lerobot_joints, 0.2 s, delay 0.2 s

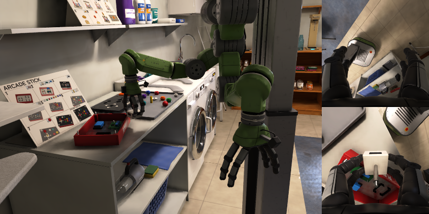R joints -10 -14 61 62 126 140 9, 477 -127 82, -1 -1 -100, -61 79 0, 51, tips 18 -32 146, 18 34 146, -18 34 146, -18 -32 146. L joints 89 -44 53 104 120 148 -126, 86 439 75, 0 0 -100, 92 39 0, 126, tips 18 74 147, 18 -74 147, -18 -74 147, -18 74 147. Torso joints 799. Base. Camera 294 1100 477, 4 -96 -29, -100 -3 -5
{"right_j1.pos": -10.2, "right_j2.pos": -14.5, "right_j3.pos": 60.8, "right_j4.pos": 62.0, "right_j5.pos": 125.7, "right_j6.pos": 140.0, "right_j7.pos": 8.7, "right_grip.pos": 40, "right_thumb_x.pos": 18.4, "right_thumb_y.pos": -32.3, "right_thumb_z.pos": 146.3, "right_index_x.pos": 18.4, "right_index_y.pos": 34.3, "right_index_z.pos": 146.4, "right_middle_x.pos": -18.4, "right_middle_y.pos": 34.3, "right_middle_z.pos": 146.3, "right_ring_x.pos": -18.4, "right_ring_y.pos": -32.3, "right_ring_z.pos": 146.5, "left_j1.pos": 88.8, "left_j2.pos": -43.8, "left_j3.pos": 52.8, "left_j4.pos": 103.5, "left_j5.pos": 120.2, "left_j6.pos": 147.6, "left_j7.pos": -126.0, "left_grip.pos": 100, "left_thumb_x.pos": 18.4, "left_thumb_y.pos": 74.0, "left_thumb_z.pos": 146.6, "left_index_x.pos": 18.4, "left_index_y.pos": -74.0, "left_index_z.pos": 146.6, "left_middle_x.pos": -18.4, "left_middle_y.pos": -74.0, "left_middle_z.pos": 146.5, "left_ring_x.pos": -18.4, "left_ring_y.pos": 74.1, "left_ring_z.pos": 146.5, "t1.pos": 798.8, "forward.pos": 0.0, "left.pos": 0.0, "turn_left.pos": 0.0}

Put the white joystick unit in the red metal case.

{"right_j1.pos": -17.7, "right_j2.pos": 10.4, "right_j3.pos": 50.0, "right_j4.pos": 42.7, "right_j5.pos": 132.6, "right_j6.pos": 130.2, "right_j7.pos": -11.5, "right_grip.pos": 28, "right_thumb_x.pos": 18.4, "right_thumb_y.pos": -19.4, "right_thumb_z.pos": 143.3, "right_index_x.pos": 18.4, "right_index_y.pos": 14.8, "right_index_z.pos": 141.9, "right_middle_x.pos": -18.4, "right_middle_y.pos": 15.8, "right_middle_z.pos": 142.3, "right_ring_x.pos": -18.4, "right_ring_y.pos": -13.3, "right_ring_z.pos": 141.5, "left_j1.pos": 88.9, "left_j2.pos": -43.8, "left_j3.pos": 52.8, "left_j4.pos": 103.5, "left_j5.pos": 120.2, "left_j6.pos": 147.6, "left_j7.pos": -126.1, "left_grip.pos": 100, "left_thumb_x.pos": 18.4, "left_thumb_y.pos": 74.0, "left_thumb_z.pos": 146.6, "left_index_x.pos": 18.4, "left_index_y.pos": -74.1, "left_index_z.pos": 146.5, "left_middle_x.pos": -18.4, "left_middle_y.pos": -74.1, "left_middle_z.pos": 146.5, "left_ring_x.pos": -18.4, "left_ring_y.pos": 74.1, "left_ring_z.pos": 146.5, "t1.pos": 798.9, "forward.pos": 0.0, "left.pos": 0.0, "turn_left.pos": 0.0}
